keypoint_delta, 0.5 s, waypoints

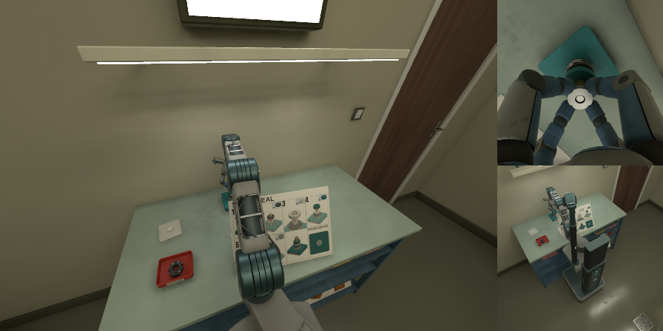R -86 598 696, 0 100 0, 90 0 43, 26, tips 0 -23 156, 23 0 157, 0 23 157, -23 0 157. Base. Camera 726, 0 56 83, 100 0 0

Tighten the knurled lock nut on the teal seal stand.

R500499500512500530488500470t500520489i465500478m500466479r533500478 B500500500
